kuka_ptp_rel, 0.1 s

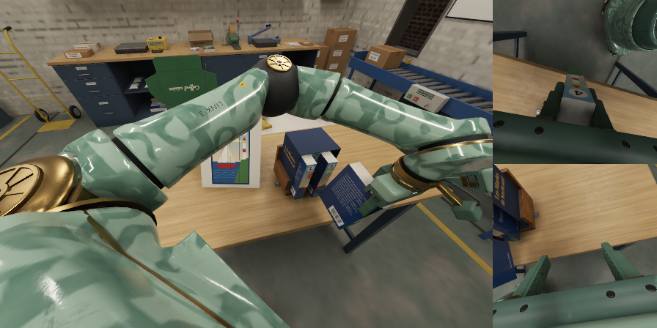R joints 87 31 -80 62 -101 68 -47, 669 -163 231, 37 48 -79, 80 -59 1, 80. L joints 104 -1 -105 74 -108 97 -78, 473 -43 205, 2 5 -100, -85 53 1, 34. Torso joints 403. Base. Head 41 46. Camera 108 52 581, 53 46 -72, 65 -76 0

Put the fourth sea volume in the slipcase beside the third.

R: PTP_REL {A1 -0.02, A2 -0.10, A3 0.01, A4 -0.23, A5 0.06, A6 0.03, A7 -0.16}
L: PTP_REL {A1 -1.41, A2 -1.68, A3 -0.32, A4 -4.96, A5 0.56, A6 -0.60, A7 -2.93}
L: GRIP(23.7)
